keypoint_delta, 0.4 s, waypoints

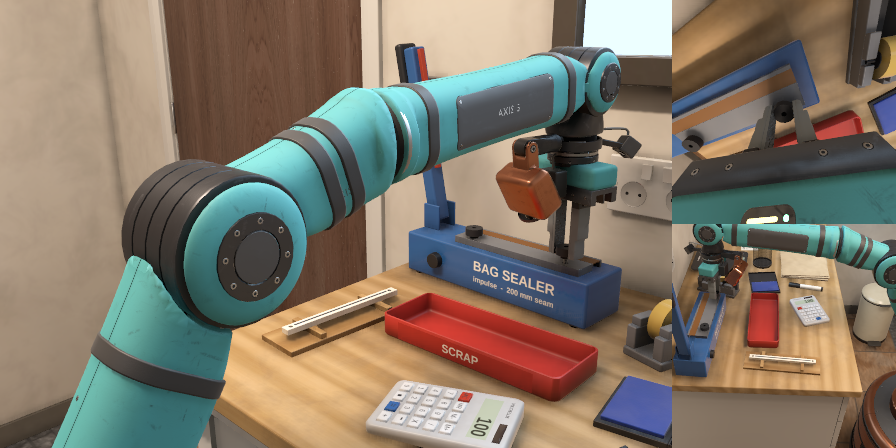R 304 313 880, 0 100 0, 48 0 -88, 24. Base. Camera 417, -1 29 96, 100 4 0

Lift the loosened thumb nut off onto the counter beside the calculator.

R498480499513500479489500521 B500500500
